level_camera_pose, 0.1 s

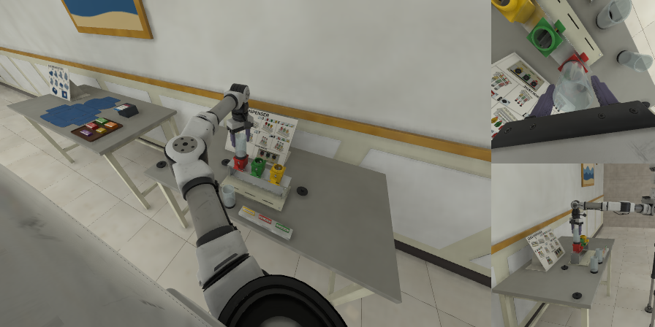R -24 460 636, 0 100 0, -83 0 -56, 66. Base. Head 27 44. Camera 721, 0 69 72, 100 0 0
R494615409500600500417500444066 B500500500 E500500

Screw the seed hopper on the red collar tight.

R494615409500600500418500443048
